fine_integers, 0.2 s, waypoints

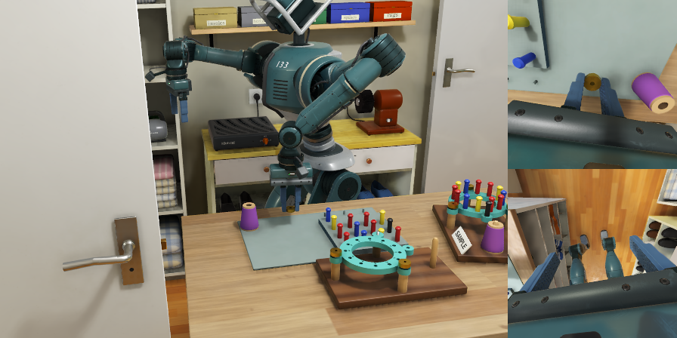R 437 -73 240, 0 0 -100, 0 -100 0, 110. L 269 404 68, 0 0 -100, 94 -35 0, 25. Base. Camera 858 1546 673, -36 -86 -36, -92 40 -3
43709,-7291,23992,-31402,6,8,11000,26924,40380,6782,25742,17919,2,2483,0,0,0

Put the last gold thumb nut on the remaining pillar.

43714,-7270,23992,-31405,7,7,11000,25311,44478,7719,22159,22251,-11,0,-3,-1,1
